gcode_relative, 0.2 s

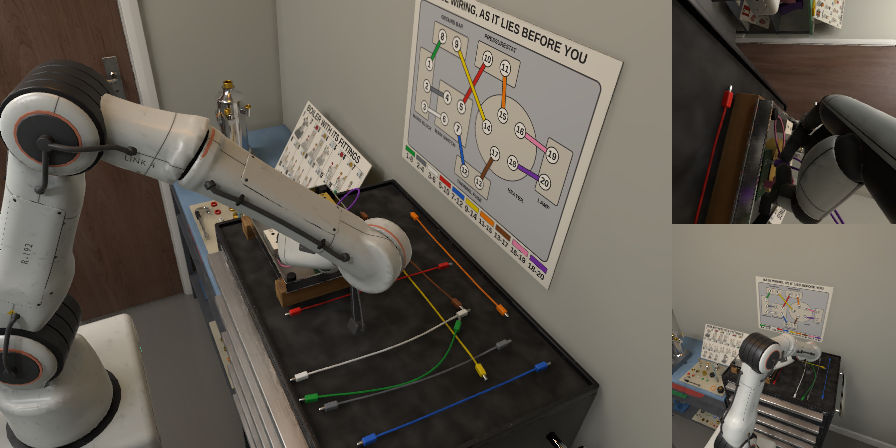R 547 73 85, 52 60 -61, -76 65 0, 0, tips 24 54 154, 26 80 157, 10 64 89, -15 61 80, -32 59 72. Base. Camera 238 -651 740, 34 72 -60, 91 -42 0

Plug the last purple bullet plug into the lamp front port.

G91 G1 X-0.5 Y-2.8 Z-0.2
M100 (thumb) -0.2 2.1 -0.2
M100 (index) 0.0 -2.1 -1.2
